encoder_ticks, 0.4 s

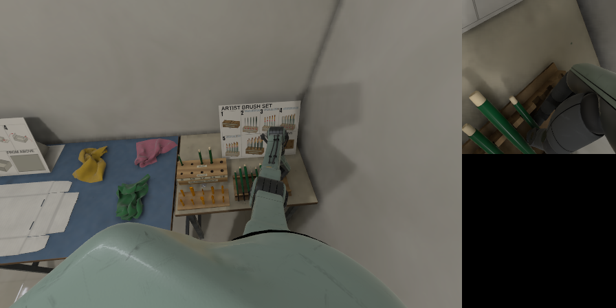R joints -24 39 43 -15 -97 55, 582 199 790, -63 3 -78, 61 -61 -51, 0, tips 19 44 148, 22 68 150, 8 52 79, -13 49 70. Torso joints 707. Base. Head 40 54. Camera 86 47 1677, 45 37 -81, 64 -77 0
1775,2487,2535,1879,948,2676,0,19,44,148,22,68,150,8,52,79,-13,49,70,707,0,0,2048,2499,2668

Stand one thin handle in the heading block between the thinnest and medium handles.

1779,2420,2697,1886,909,2670,0,20,53,146,23,61,147,8,53,76,-13,51,67,707,0,0,2048,2497,2668
